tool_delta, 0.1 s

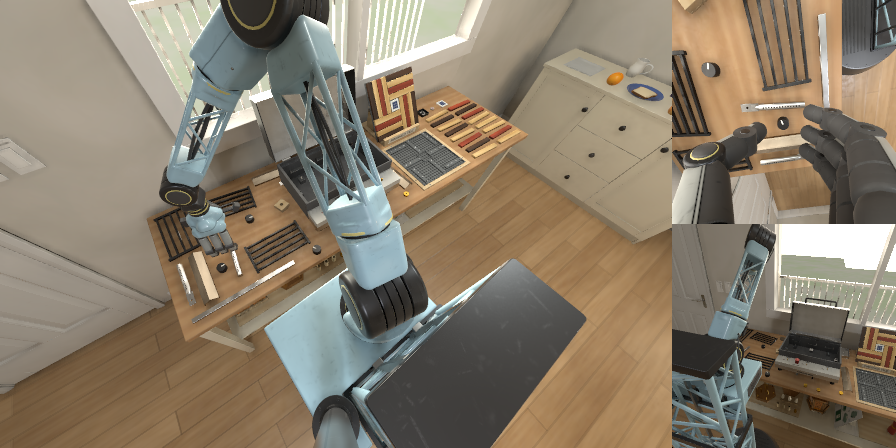R -386 753 412, 0 100 0, 35 0 -94, 45, tips 0 -36 176, 30 34 178, 0 33 178, -30 34 178. Base. Camera 954, 0 85 53, 100 0 0

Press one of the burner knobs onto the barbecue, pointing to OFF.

R455505529500499481501t500500500i500500500m500500500r500501500 B500500500
